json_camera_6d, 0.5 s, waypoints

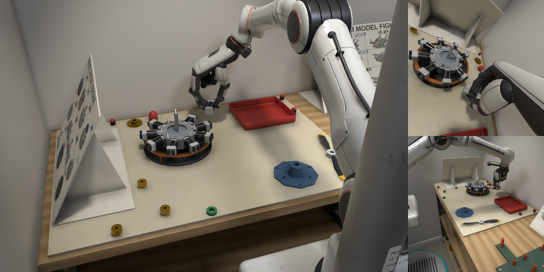R 23 -110 1216, 5 85 53, -99 -4 15, 18, tips 22 48 176, 33 87 177, 8 87 177, -14 58 83, -30 58 75. Base. Camera 628, -2 -86 -52
{"arm": {"position": [0.023, -0.110, 1.216], "rotation": [-0.147, 0.527, -0.837, -0.988, -0.039, 0.149], "gripper": 0.018, "thumb": [0.022, 0.048, 0.176], "index": [0.033, 0.087, 0.177], "middle": [0.008, 0.087, 0.177], "ring": [-0.014, 0.058, 0.083], "little": [-0.030, 0.058, 0.075]}, "base": [0.000, 0.000, 0.000]}

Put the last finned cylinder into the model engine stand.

{"arm": {"position": [-0.075, -0.124, 1.159], "rotation": [0.159, 0.543, -0.824, -0.969, 0.246, -0.025], "gripper": 0.003, "thumb": [0.024, 0.072, 0.168], "index": [0.032, 0.075, 0.174], "middle": [0.008, 0.075, 0.172], "ring": [-0.014, 0.060, 0.080], "little": [-0.030, 0.059, 0.072]}, "base": [0.000, 0.000, 0.000]}
